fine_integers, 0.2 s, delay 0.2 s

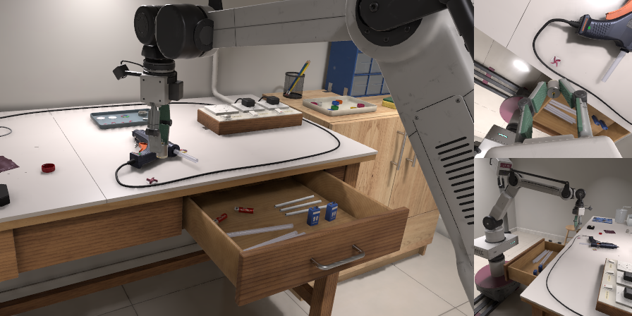R 789 150 220, 0 -1 -100, 73 -69 0, 24. Camera -51 484 559, 78 -50 -37, -51 -86 7
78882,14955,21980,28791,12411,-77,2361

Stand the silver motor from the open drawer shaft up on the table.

83217,25951,21038,29752,10190,-19,1418
